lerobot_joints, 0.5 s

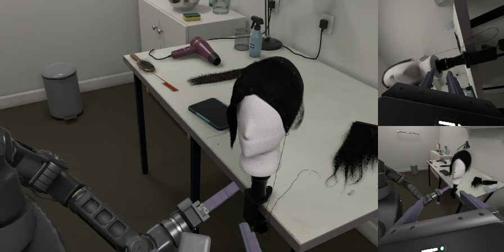R joints 1 -31 -32 143 35 64 48, 329 -188 334, 43 79 -44, 90 -33 29, 110. L joints 69 116 44 110 -71 -77 -20, 579 113 85, 96 14 23, 12 57 -81, 35. Torso joints 541. Camera 173 -464 721, 38 75 -54, 89 -45 0
{"right_j1.pos": 1.2, "right_j2.pos": -31.3, "right_j3.pos": -32.4, "right_j4.pos": 142.9, "right_j5.pos": 34.6, "right_j6.pos": 63.8, "right_j7.pos": 48.2, "right_grip.pos": 100, "left_j1.pos": 69.3, "left_j2.pos": 116.3, "left_j3.pos": 44.0, "left_j4.pos": 109.7, "left_j5.pos": -70.8, "left_j6.pos": -77.1, "left_j7.pos": -20.2, "left_grip.pos": 32, "t1.pos": 541.3}

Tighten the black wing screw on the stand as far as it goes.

{"right_j1.pos": 1.2, "right_j2.pos": -31.2, "right_j3.pos": -32.5, "right_j4.pos": 143.0, "right_j5.pos": 34.6, "right_j6.pos": 63.7, "right_j7.pos": 48.1, "right_grip.pos": 100, "left_j1.pos": 74.2, "left_j2.pos": 118.0, "left_j3.pos": 39.1, "left_j4.pos": 112.2, "left_j5.pos": -76.0, "left_j6.pos": -78.2, "left_j7.pos": -20.8, "left_grip.pos": 89, "t1.pos": 542.1}
